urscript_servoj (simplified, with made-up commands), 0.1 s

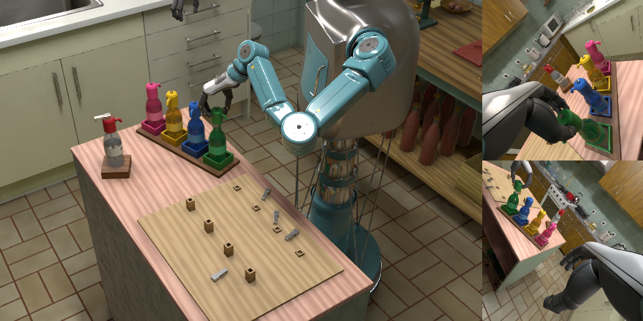R joints 52 73 -26 94 96 -80 -26, 462 -418 1164, 0 0 -100, 76 65 1, 67, tips 15 5 124, 21 88 125, 4 87 125. L joints 65 31 -61 122 38 -100 65, 455 96 1088, 1 0 -100, -99 11 -1, 30, tips 14 -23 124, 24 -68 126, 6 -69 125. Torso joints 397. Base. Camera 701 1539 2098, -17 -75 -63, -98 22 0
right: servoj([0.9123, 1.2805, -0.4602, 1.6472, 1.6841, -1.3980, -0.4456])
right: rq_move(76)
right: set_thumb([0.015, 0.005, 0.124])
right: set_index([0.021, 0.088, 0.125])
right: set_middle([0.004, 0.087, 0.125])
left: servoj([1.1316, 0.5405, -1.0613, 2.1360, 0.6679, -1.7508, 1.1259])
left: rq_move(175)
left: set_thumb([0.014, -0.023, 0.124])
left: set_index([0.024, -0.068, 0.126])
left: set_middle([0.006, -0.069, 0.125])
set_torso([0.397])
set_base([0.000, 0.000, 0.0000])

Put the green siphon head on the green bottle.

left: servoj([1.1070, 0.5474, -1.0753, 2.1359, 0.6410, -1.7279, 1.1284])
left: rq_move(215)
left: set_thumb([0.015, -0.032, 0.123])
left: set_index([0.023, -0.062, 0.125])
left: set_middle([0.006, -0.065, 0.124])
